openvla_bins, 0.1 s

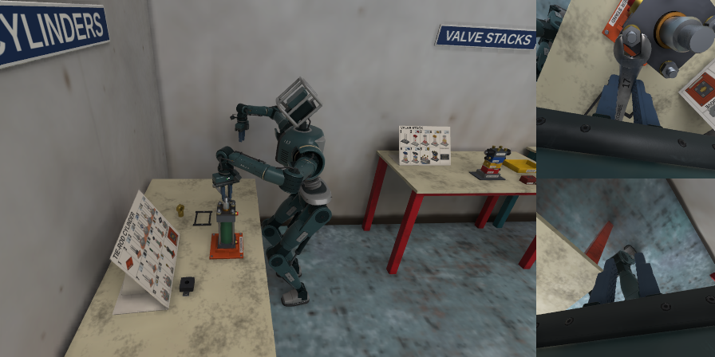R -177 -262 2016, -6 87 49, 39 -43 82, 25. L -188 83 1366, -4 88 48, -87 21 -45, 19. Base. Camera 967, 5 -87 -48

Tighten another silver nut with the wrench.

128 128 128 128 128 128 58 130 129 127 128 128 128 0 128 128 128
